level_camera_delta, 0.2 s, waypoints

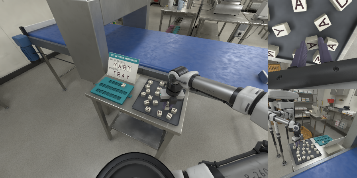R 186 522 372, 0 100 1, 100 0 2, 25. Base. Head 2 46. Camera 559, 0 72 70, 100 0 0

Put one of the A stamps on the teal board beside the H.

R499484501500499500475 B500500500
